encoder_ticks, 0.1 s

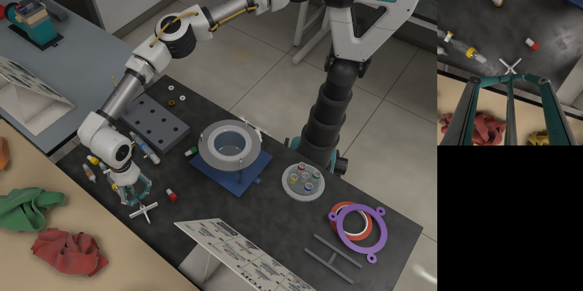R joints 70 54 -84 40 -89 74 105, 597 -559 113, 0 0 -100, 50 87 0, 3, tips 0 -7 199, 8 5 200, -8 4 199. Torso joints 444. Base. Camera 988 -135 1130, -53 -19 -82, -30 95 -2
2839,2668,1093,2502,1030,2886,3239,3,0,-7,199,8,5,200,-8,4,199,444,0,0,2048

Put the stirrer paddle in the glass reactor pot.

2842,2670,1093,2505,1029,2888,3241,0,0,1,196,-3,-1,195,3,-1,195,444,0,0,2048
